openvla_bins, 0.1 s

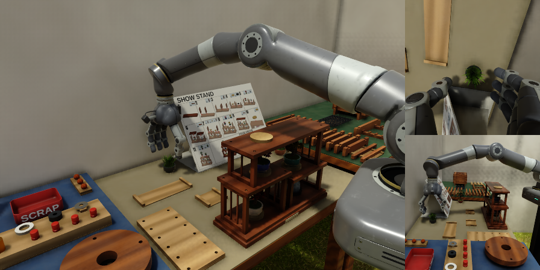R -127 51 1102, 3 94 35, -70 -23 68, 89, tips 0 -58 176, 30 55 178, 0 55 178, -30 55 178. Base. Camera 524, -3 -94 -35

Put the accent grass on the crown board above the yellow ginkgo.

127 130 129 128 128 128 146 128 131 128 128 125 128 128 125 128 128 125 128 128 128 128
